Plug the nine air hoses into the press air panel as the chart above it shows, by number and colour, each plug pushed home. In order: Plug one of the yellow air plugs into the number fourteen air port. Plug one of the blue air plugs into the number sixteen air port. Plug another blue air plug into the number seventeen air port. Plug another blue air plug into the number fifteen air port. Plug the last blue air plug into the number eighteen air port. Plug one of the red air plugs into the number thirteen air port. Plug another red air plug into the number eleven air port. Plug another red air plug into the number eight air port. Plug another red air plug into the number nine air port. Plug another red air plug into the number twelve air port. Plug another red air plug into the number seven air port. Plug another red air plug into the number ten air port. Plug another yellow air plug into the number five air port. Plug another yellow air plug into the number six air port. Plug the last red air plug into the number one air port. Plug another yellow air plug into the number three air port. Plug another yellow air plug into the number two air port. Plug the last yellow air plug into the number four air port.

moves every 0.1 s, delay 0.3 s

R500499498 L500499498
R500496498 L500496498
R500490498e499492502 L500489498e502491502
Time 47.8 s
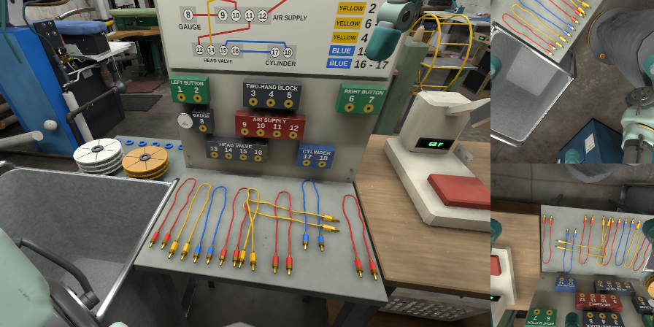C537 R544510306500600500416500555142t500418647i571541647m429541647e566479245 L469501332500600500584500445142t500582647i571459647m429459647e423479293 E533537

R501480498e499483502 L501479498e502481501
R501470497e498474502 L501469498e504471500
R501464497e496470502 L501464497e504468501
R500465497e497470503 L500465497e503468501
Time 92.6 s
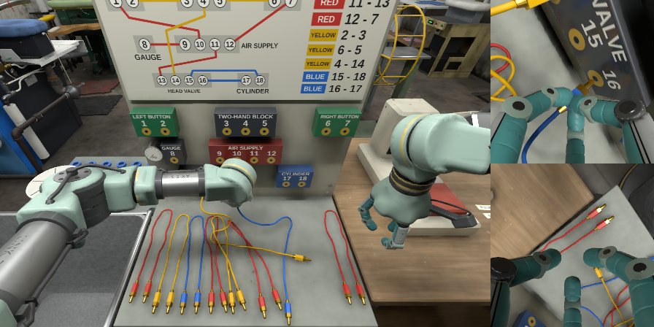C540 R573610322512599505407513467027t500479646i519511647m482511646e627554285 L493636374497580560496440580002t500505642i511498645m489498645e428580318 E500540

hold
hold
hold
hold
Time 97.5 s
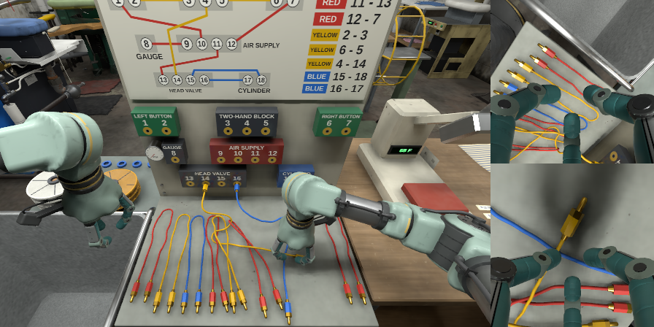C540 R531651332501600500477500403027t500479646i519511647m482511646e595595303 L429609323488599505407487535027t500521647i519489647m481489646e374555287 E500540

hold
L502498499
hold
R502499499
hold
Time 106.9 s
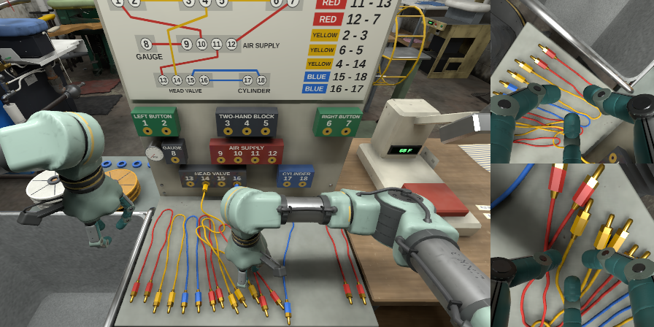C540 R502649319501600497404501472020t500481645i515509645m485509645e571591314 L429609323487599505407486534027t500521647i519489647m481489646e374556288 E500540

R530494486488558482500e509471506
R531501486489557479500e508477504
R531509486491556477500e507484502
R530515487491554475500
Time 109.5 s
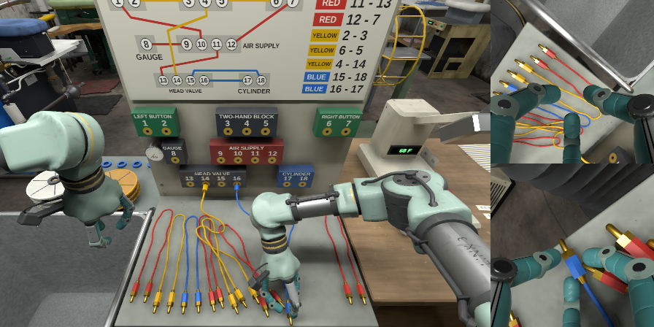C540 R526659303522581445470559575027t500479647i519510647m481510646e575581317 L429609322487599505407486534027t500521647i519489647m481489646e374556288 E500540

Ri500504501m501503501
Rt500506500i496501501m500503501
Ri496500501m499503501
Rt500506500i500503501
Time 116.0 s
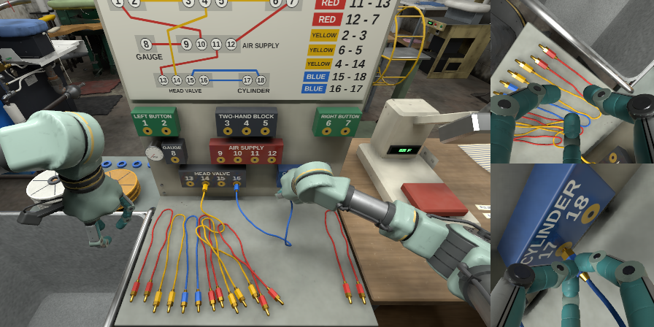C540 R534636378495575566507567426001t500499642i510505645m488505645e596599301 L429609323487599505407486534027t500521647i519489647m481489646e374556288 E500540

R501498502502500500500t500508495i480488485m519491487
R501499501506501500500t500515489i471483475m528486477
R501499501511502500500t500516488i470483474m529485476
R502500500516503500500i470482473m530485475
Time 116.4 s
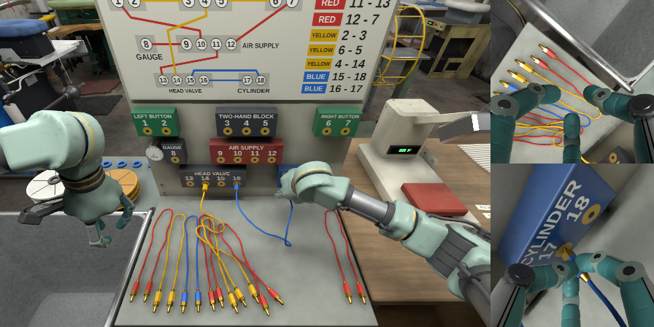C540 R534636378495575566507567426001t500499641i510506645m488505645e596599301 L429609323487599505407486534027t500521647i519489647m481489646e374556289 E500540

R502499501520504500500
R502498502521504500500i470482473
R501497505519504500500
R502496509514503500500
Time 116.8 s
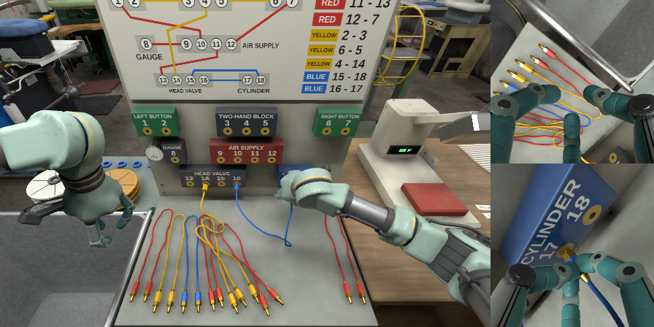C540 R534636378496569572506572431001t500501640i510506645m488505645e596602299 L429609323487599505407486534027t500521647i519489647m481489646e374556288 E500540

R502495512508502500500
R502495514503501500500
R502495514500500500500
hold
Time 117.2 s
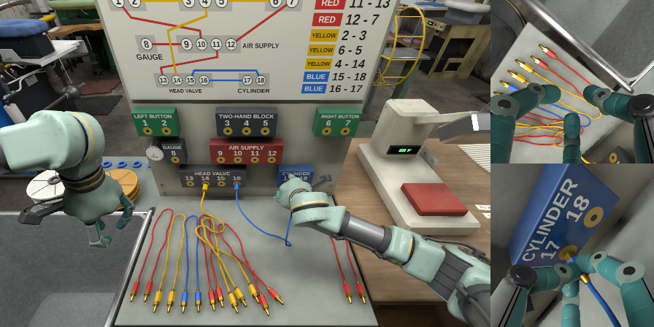C540 R534636379498555583504583445002t500502639i510507645m488505645e596608295 L429609323487599505407486534027t500521647i519489647m481489646e374556289 E500540

R503495510500500501500
hold
Rt500510493
hold
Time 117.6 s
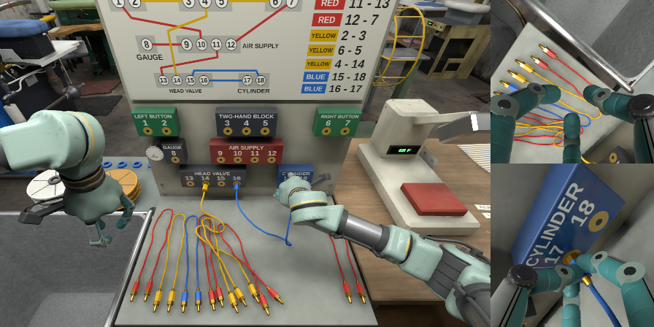C540 R534636381498555583504583445004t500504638i510508645m488506645e596607297 L429609323487599505407486534027t500521647i519489647m481489646e374556289 E500540

hold
R501497502t500507495i472482476m527485478 L506498499498490499500
R500498496t500494502i485489489m515491490 L513498497497478498500
R500499495t500480508i502499499m500500499 L522499495494463498500
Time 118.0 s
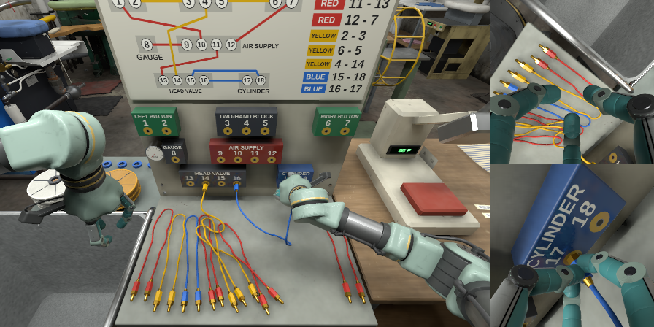C540 R534636381498556583504583444005t500505638i510508645m488507645e596606297 L429609324487599505407486534027t500521647i519489647m481489646e374556290 E500540

R500498495t500476508i508504501m494505501 L529502493493451498500
R500496493501500500500t500480507i509506502m493507502 L534508491491442500500
R501495487t500491502i509506502m493506502 L537516490490437502500
R502490478500501500500t500495501i503502501m497502501 L538528491488436505500
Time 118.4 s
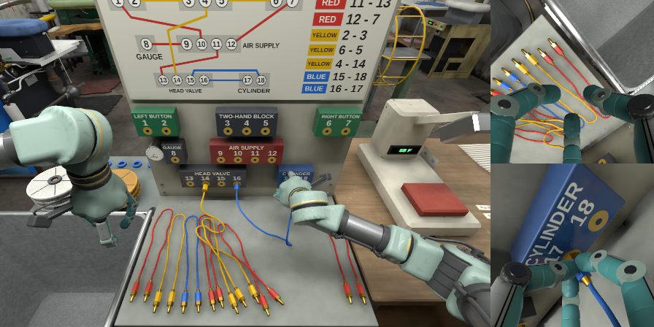C540 R534636380498555583504583445007t500492643i512506645m488505644e596607295 L433609322488599498401489513027t500521647i519489647m481489646e376554290 E500540

R504486468498502502500 L538538492487436507500e530512528
R510478457494506506500t500500501i499499500 L538550494486436510500e533523530
R516471449489510510500t500501500i499499500m501499500 L537559494486438513500
R524465443484515515500 L535565495486442515500
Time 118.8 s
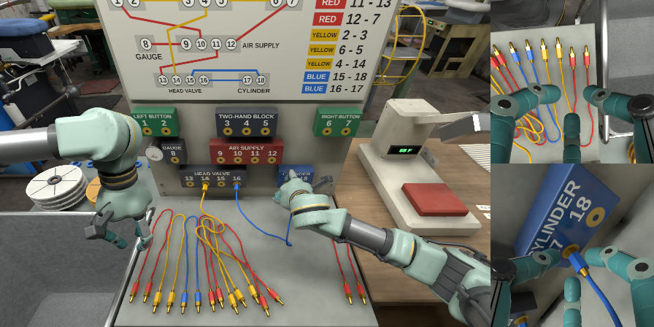C540 R534634376499555584504584445029t500478646i520512647m481511646e597608294 L444615319493598481414485452027t500521647i519489647m481489646e384550298 E500540

R530462440479520517500 L532567495487447515500
R534463441477524519500e520476505 L527561496489456514500
R536464443476526518500e531445515 L521552497491465512500
R539466446475530517500e543421517 L515540498493475509500
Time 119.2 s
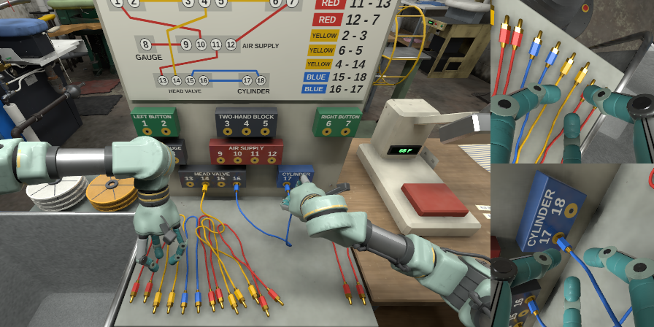C540 R539627360500564577488576437027t500479647i519511647m481511646e600609290 L455633317498593463463465414027t500521647i519489647m481489646e394558307 E500540

R545468445472536517500 L509525498496484505500
R551471445468543516500 L505512498
R555475447466550514500 L502504498500497501500
R554480453466551511500
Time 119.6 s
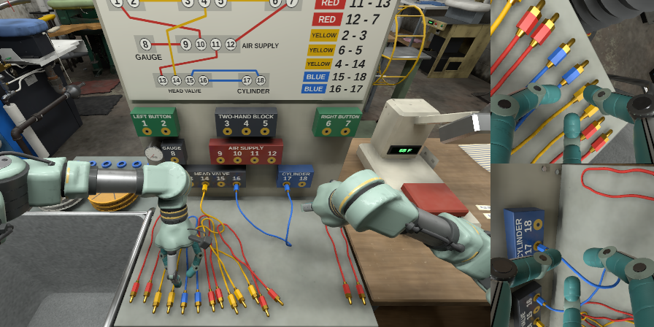C540 R549617343504581558457554428027t500479646i519511647m482511646e609597292 L461649316502589454501453411027t500521647i519489647m481489646e403567311 E500540

R548486464471546508500
R537492475477537505500
R523495485485524502500
hold
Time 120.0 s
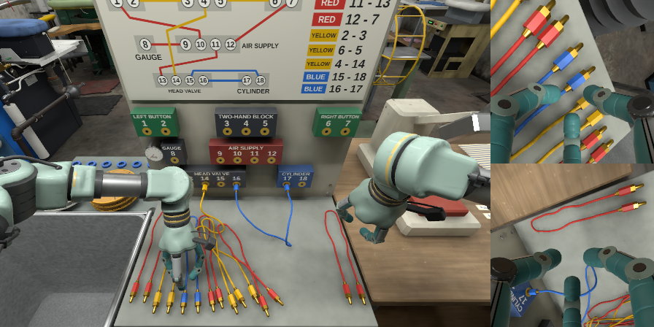C540 R566611327512596524419523446027t500479646i519511647m482511646e622571291 L462651316503588453506453412027t500521647i519489647m481489646e404570312 E500540

hold
hold
hold
hold
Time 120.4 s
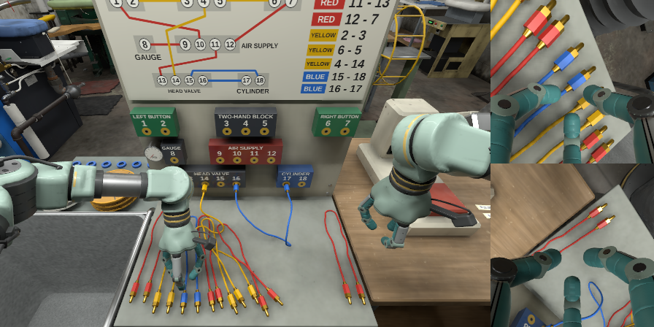C540 R573610322512599505407514466027t500479646i519511647m482511646e627562286 L462651316503588453506453412027t500521647i519489647m481489646e404570312 E500540

hold
R499499499
L498498499
R498499499
hold
L499499499
hold
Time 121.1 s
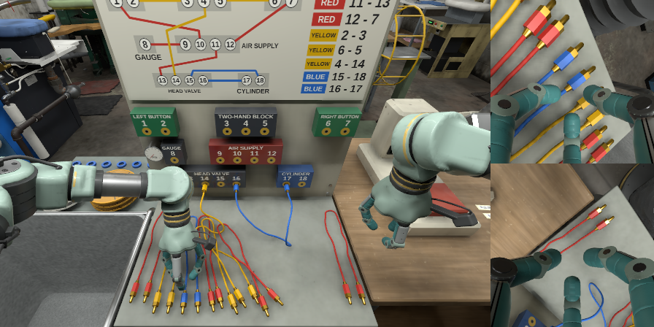C540 R574609322513599505407514466027t500479646i519511647m482511646e627562286 L462651316503588453506453412027t500521647i519489647m481489646e404570312 E500540

hold
L500504489494500499500t500498500i499501500m501501500
L501509481489500499500t500494498i494504498m506504498
L501515478487500499500t500499500i498501500m502501500
L501517483490500499500
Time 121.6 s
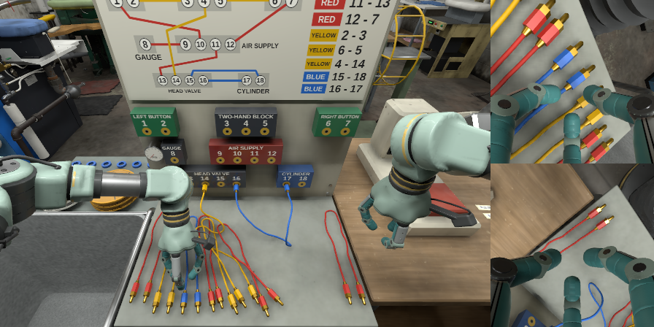C540 R573610322513599505407514466027t500479646i519511647m482511646e627562286 L462651316503588453506453412027t500521647i519489647m481489646e404570312 E500540

L500517490494500499500t500502501
L500516494
L499513497m499500500
L499510498
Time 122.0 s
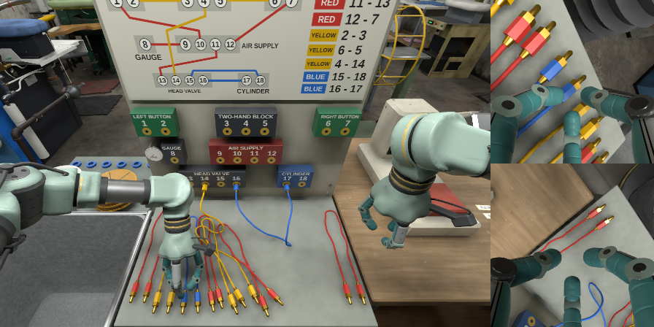C540 R573610322513599505407514466027t500479646i519511647m482511646e627562286 L462654311504583444506444418021t500519646i516491646m484491646e405574312 E500540

L499507499
hold
Lm499499501
Li502498501
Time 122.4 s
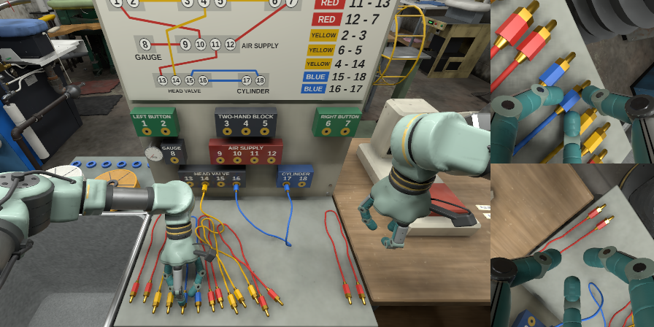C540 R573610322513599505407514466027t500479646i519511647m482511646e627562286 L462659309504581441505441419022t500520647i516491646m484490646e407577311 E500540

Lt500495500i498500501m502500501
Lt500494500i497501501m503500501
Lt500494500i496501501m504501501
Lt500494499i500498500m500498500
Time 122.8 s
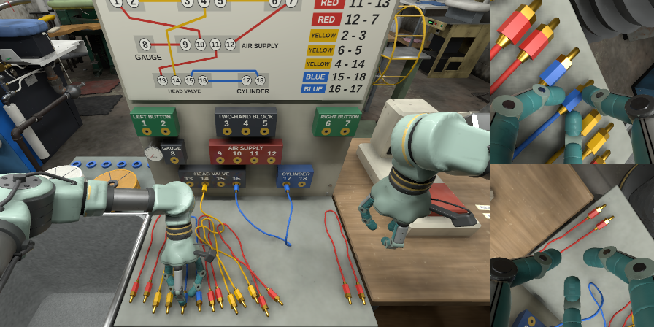C540 R573610322513599505407514466027t500479646i519511647m482511646e627562286 L462660310504581442505442419021t500520647i516492646m484492646e407578311 E500540

Lt500498499i498499499m502499499
Lt500494497i491503496m509503496
L499501498
hold
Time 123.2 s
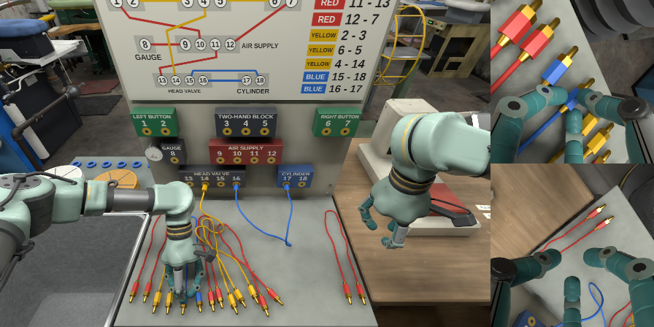C540 R573610322513599505407514466027t500479646i519511647m482511646e627562286 L462660310504581442505442419014t500513647i514494647m486494647e407578311 E500540

hold
L499497498
L499492498
L499486498
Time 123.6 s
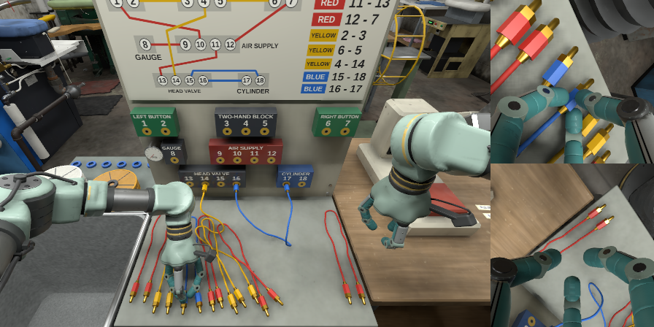C540 R573610322513599505407514466027t500479646i519511647m482511646e627562286 L462660310504581442505441419011t500512646i513495646m487495646e407578312 E500540

L499481499
L499484499t500499499i493502497
L499489499t500498499i492502497m508502497
Lt500498499i491503496m509503496
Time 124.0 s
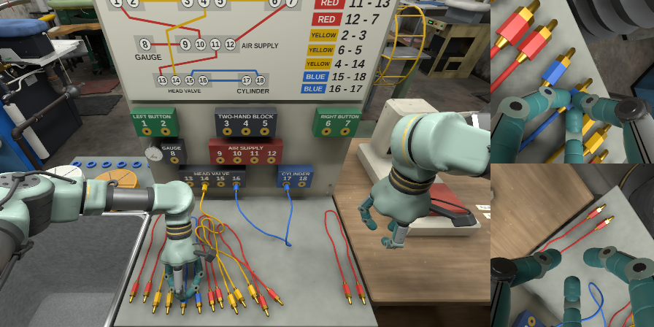C540 R573610322513599505407514466027t500479646i519511647m482511646e627562286 L462658309504581442505441419005t500508644i511496645m489496645e406577311 E500540

Lt500497499i490503495m510503495
Li489504494m511503494
Lt500496498i488504494m512504494
L501493502502504498500i487505493m513504493
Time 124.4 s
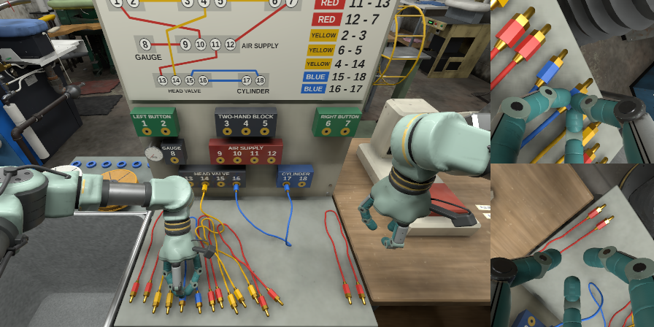C540 R573610322513599505407514466027t500479646i519511647m482511646e627562286 L462655310504581442505442419004t500507644i511496645m489496645e406574312 E500540

L502485507505510494500t500495497i486505492m514505492
L506474517511521488500t500495497i485506491m515506491
L509465526517533481500t500494497i484507491m516506491
L512460533521544478500t500493496i483507490m517507490
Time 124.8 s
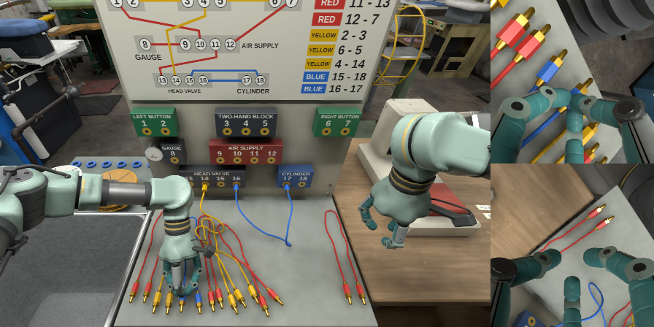C540 R573610322513599505407514466027t500479646i519511647m482511646e627562286 L462654310504581442505442419003t500506643i511496645m489496645e406574312 E500540

L513459537523550477500i482507489m518507489
L514461538524555479500t500492495i482508488m519507488
L514464539525558481500
L514468538526561484500
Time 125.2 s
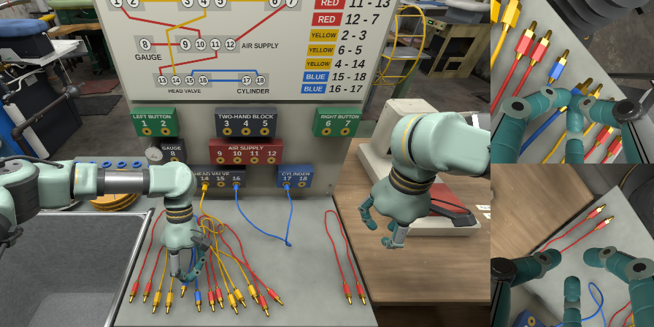C540 R573610322513599505407514466027t500479646i519511647m482511646e627562286 L465646317503588453473455415003t500505643i510497646m489497645e405570312 E500540

L514472537526562488500t500493496
L513476535526562492500e507509502
L513481533525562496500e508513502
L512485531525562501500e508518501
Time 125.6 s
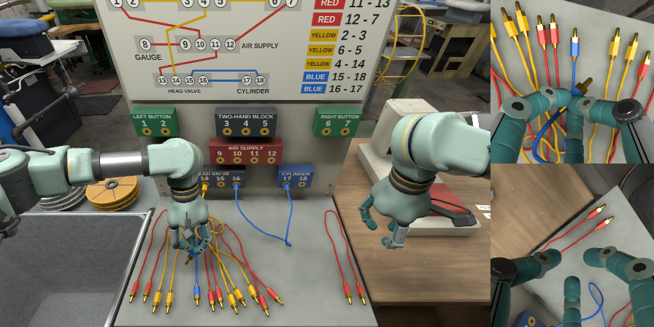C540 R573610322513599505407514466027t500479646i519511647m482511646e627562286 L469635329502597476421486440002t500504642i511497645m489497645e405566313 E500540

L512489530525562505500
L511493529525562509500
L511497528525562513500
L511502526525561517500
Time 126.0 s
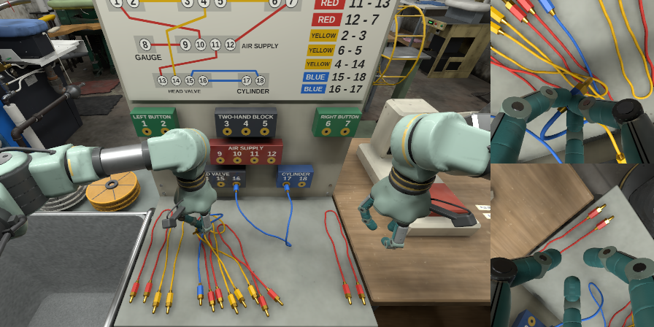C540 R573610322513599505407514466027t500479646i519511647m482511646e627562286 L473629341501600502400501500002t500504642i510497645m489497645e407569313 E500540

L511507524525560521500
L510511523525558524500
L509514523524555527500
L507516524521547526500
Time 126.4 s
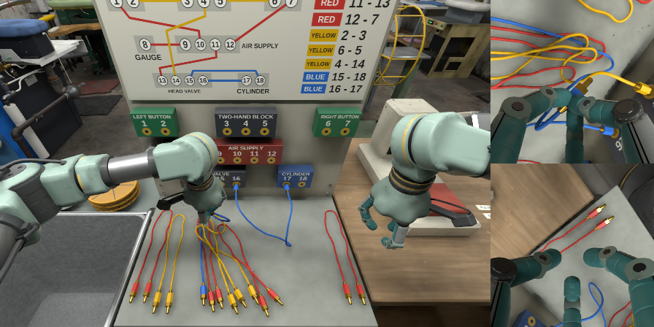C540 R573610322513599505407514466027t500479646i519511647m482511646e627562286 L477628351500596528421483559002t500504642i511497645m489497645e410575313 E500540

L506516526517537522500
L503514526512524515500
L501510525507514509500
L500506518
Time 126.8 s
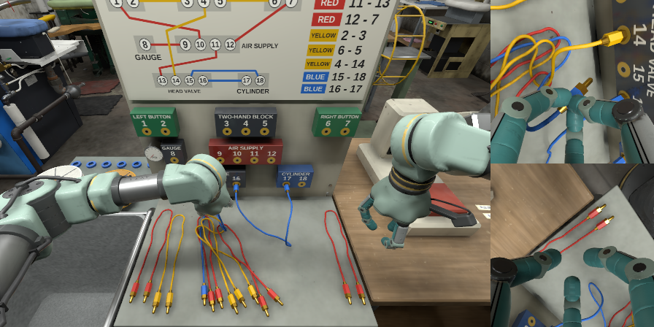C540 R573610322513599505407514466027t500479646i519511647m482511646e627562286 L480632359500586551475450583002t500504642i511497645m489497645e412583312 E500540

L499503511
hold
L499499500
hold
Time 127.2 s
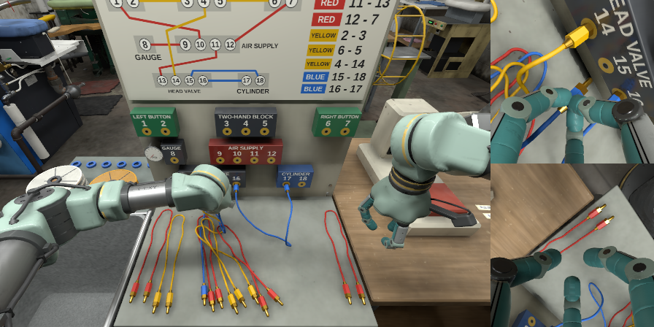C540 R573610322513599505407514466027t500479646i519511647m482511646e627562286 L481636368500580560500440580002t500504642i511497645m489497645e414587312 E500540

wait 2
L499499503503500500500
L499499508504501500500
L499499512505501500500
L499498514
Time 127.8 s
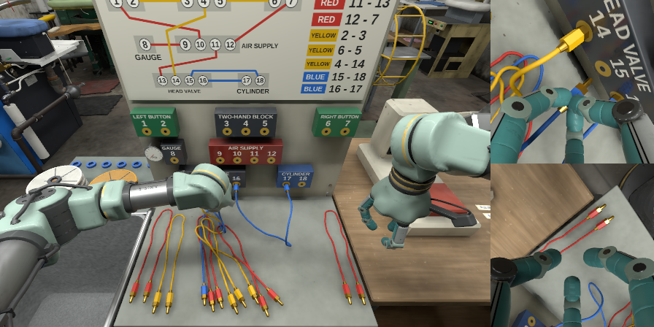C540 R573610322513599505407514466027t500479646i519511647m482511646e627562286 L481636369500580560500440580002t500504642i511497645m489497645e414587312 E500540

L499498515
L499497515
L498497515
L498497512
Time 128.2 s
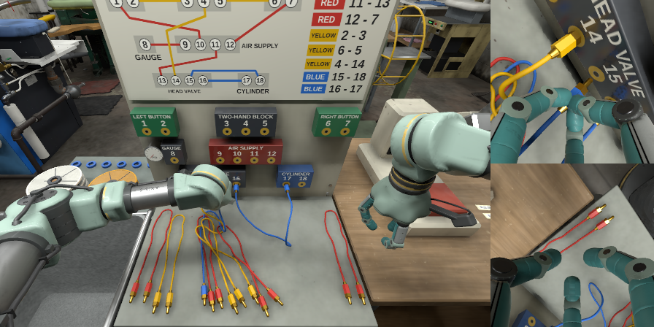C540 R573610322513599505407514466027t500479646i519511647m482511646e627562286 L481636372500578563501437578002t500504642i511497645m489497645e414587312 E500540

L497498510
L498499506
hold
hold
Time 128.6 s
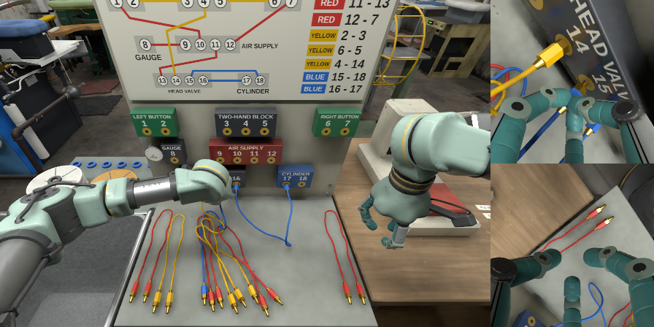C540 R573610322513599505407514466027t500479646i519511647m482511646e627562287 L481636377501577563501437577002t500503642i511496646m489496645e415587313 E500540

hold
L498499502506499500500t500488492i473514479m526513480
L498499501512499500500t500484489i468516473m531516474
L498499501519499500500t500484488i468517472m532516473
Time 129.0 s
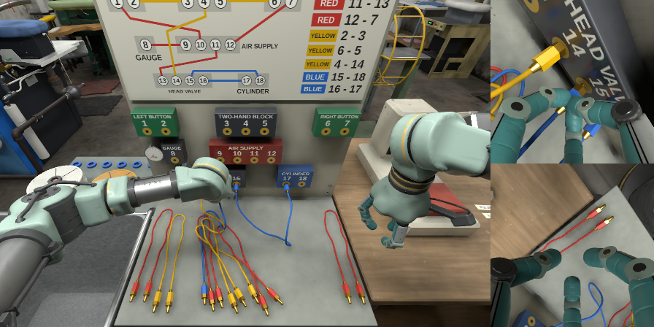C540 R573610322513599505407514466027t500479646i519511647m482511646e627562287 L481636378501578563501437578001t500502641i511496646m489496645e416587313 E500540

L497499501524499500500
L497498503525500500500m532517472
L497497505523500499500t500487490
L498496509
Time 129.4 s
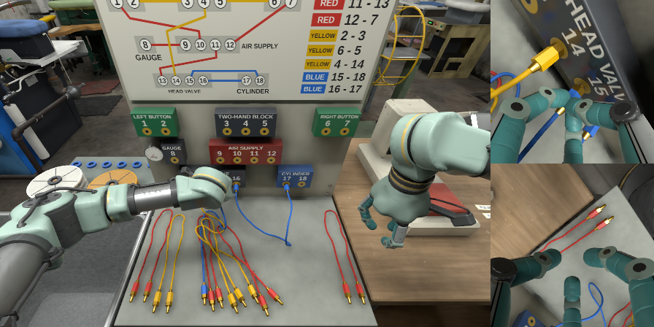C540 R573610322513599505407513466027t500479646i519511647m482511646e627562287 L481636378500570571501429570000t500500640i511495646m489495646e415589312 E500540

L498495512
L498494514503499500500
L498494514500499500500
hold
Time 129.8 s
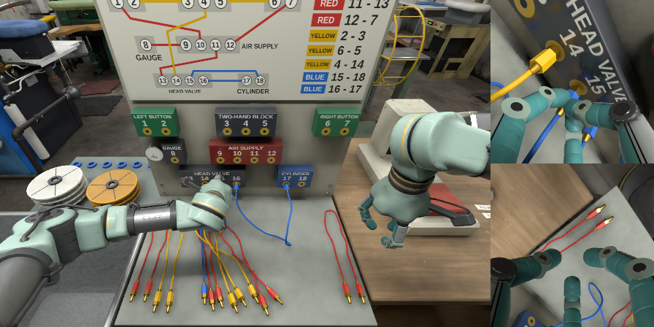C540 R573610322513599505407514466027t500479646i519511647m482511646e627562287 L481636378501555584501416555001t500499639i511495646m489495646e414596308 E500540

L497494512500499500500
hold
hold
Lt500490493
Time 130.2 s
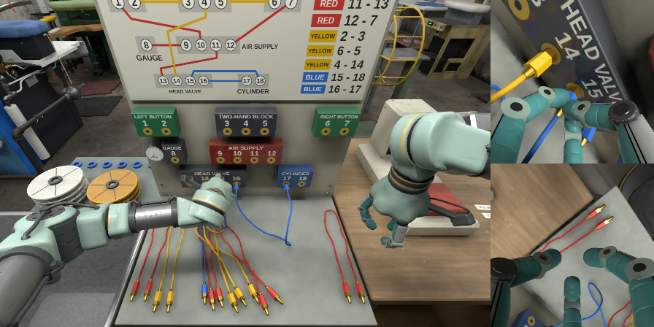C540 R573610323513599505407514466027t500479646i519511647m482511646e627562288 L481636380501556583500417556002t500497638i511495646m489495646e414595310 E500540

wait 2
L498497502t500494495i470517475m529516475
L499498496t500506502i483509488m516509488
L499499495t500520507i501499498m499499498
L499498495502500500500t500523509i508494501m493494501
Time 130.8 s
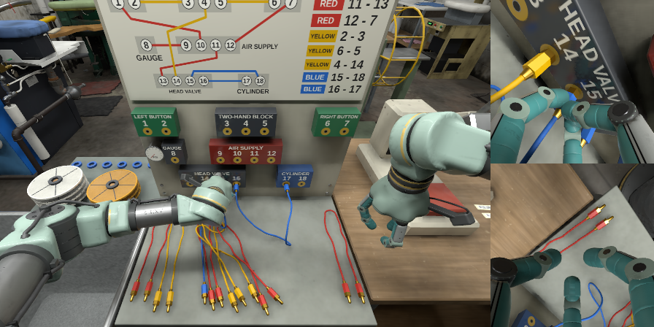C540 R573610323513599505407514466027t500479646i519511647m482511646e627562288 L481636380501557582500418557003t500496637i511494646m489494646e414594310 E500540

L499496492t500520507i509492502m492493502
R497497496500501500500 L499495486t500508503i508493503m492493503
R484497497499508500500 L498490477500499499500i503498501m497498501
R467496498497516500500 L495484467498498498500
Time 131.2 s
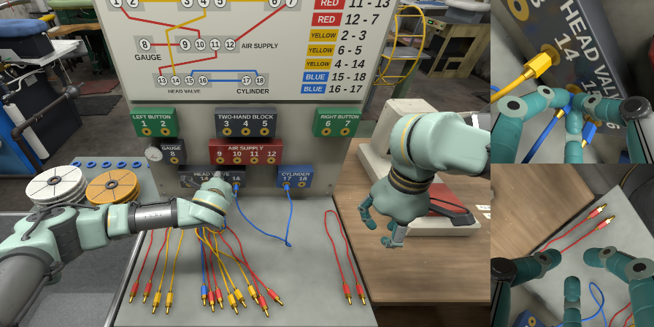C540 R573610322513599504407513466027t500479646i519511647m482511646e627562286 L481636379500556583500417556012t500513644i513494645m487494644e414595307 E500540

R445497500495527500500 L485477455493494494500i499501500m501501500
R427499500494536500500 L474469447488489489500
R415503499493542499500 L463463441483483484500
R410508498493544498500e426488555 L454460438478478481500e467483491
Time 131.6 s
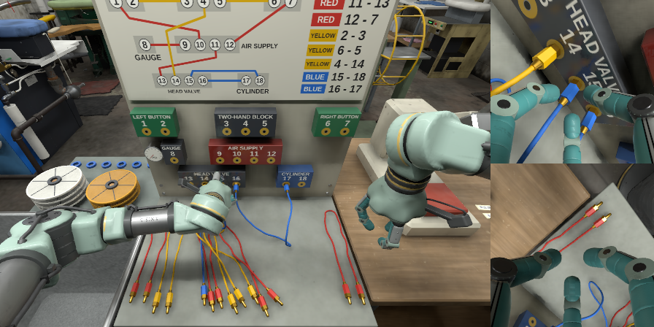C540 R570609322513599503405513472027t500479646i519511647m482511646e624561289 L480634373500556583500417556029t500522647i520488647m480488647e412597307 E500540

R410515497492545496500e421496550 L448460437475474480500e462464495
R411521498492545495500 L443460438473469480500
R414527498492544494500 L438463439470464481500
R418532499493542493500 L433467441468458483500
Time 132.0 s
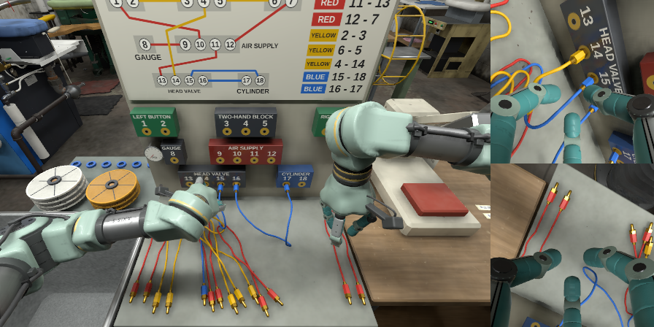C540 R547610321512599491401513510027t500479646i519511647m482511646e607554306 L472625356498568574480428566028t500522647i519489647m481489647e404596302 E500540

R420537498493540492500e419520522 L429473446466453485500
R421542499493539491500e420529515 L429479452467451488500
R422547498493538490500 L436485462470454492500
R424552499493537489500 L447490472475461495500
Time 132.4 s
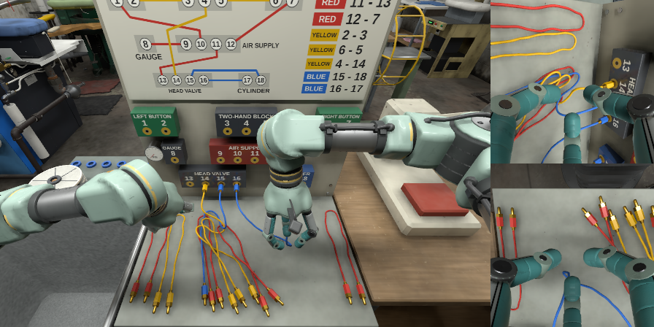C540 R521618321511597477417522552027t500479646i519511647m482511646e582554318 L454614338493587550444456570027t500521647i519489647m481489647e390578300 E500540

R427555499493535488500 L466494483483474497500
R432556499493533488500
R442550499494528489500
R454541499496523492500e437537480
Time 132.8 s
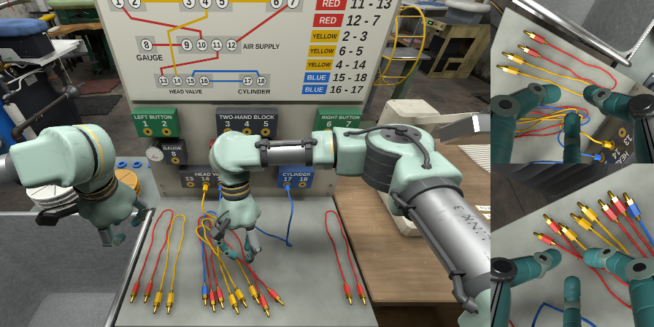C540 R497632321510593465447535577027t500479646i519511647m482511646e558563322 L433610325488598515412482544027t500521647i519489647m481489647e376562290 E500540

R472526499498515495500e460529484
R486514498e478518490
hold
hold
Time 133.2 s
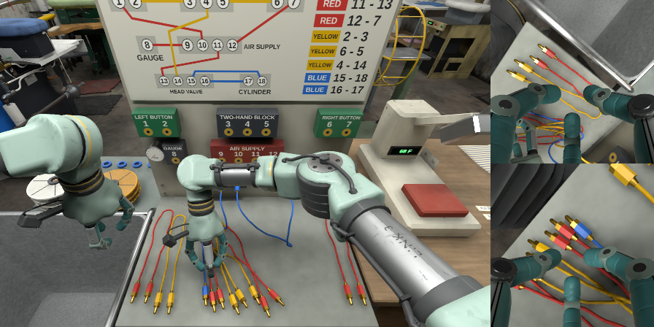C540 R477648320509589455479546586027t500479646i519511647m482511646e534574318 L429610322488599505407487535027t500521647i519489647m481489647e375560287 E500540

hold
hold
hold
hold
